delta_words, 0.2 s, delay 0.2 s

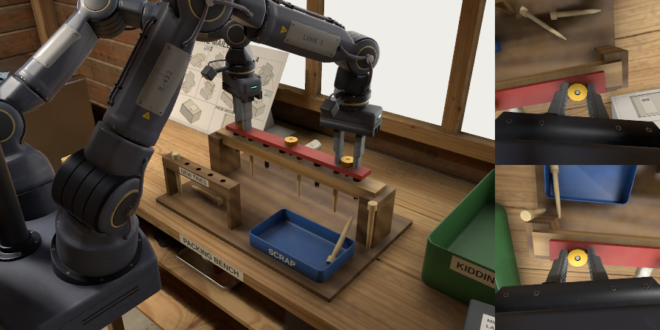R 188 478 873, 0 100 0, -83 0 56, 29. L -29 477 1081, 0 100 0, -50 0 86, 28. Base. Camera 1492, -2 48 88, 100 4 0

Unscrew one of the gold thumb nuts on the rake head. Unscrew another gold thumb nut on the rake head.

R right 0 tipaway 0 close 11 L left 1 near 1 tipaway 0 close 9 B500500500
